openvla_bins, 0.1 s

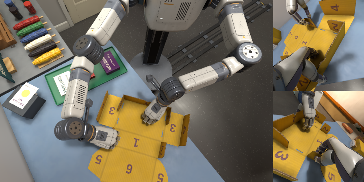R -112 193 645, 1 29 96, 96 25 -9, 8, tips 15 36 125, 21 60 126, 4 57 126, -13 58 122, -28 63 109. L 79 97 726, 12 18 98, 66 -75 6, 84, tips 15 3 124, 21 -98 125, 4 -95 125, -13 -97 122, -28 -96 106. Base. Camera 1537, 5 -36 -93

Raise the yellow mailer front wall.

128 128 128 128 127 128 0 128 129 128 128 126 128 128 126 128 128 126 128 128 128 128 128 128 128 128 128 128 230 128 128 128 128 128 128 128 128 128 128 128 128 128 128 128 128 128 128
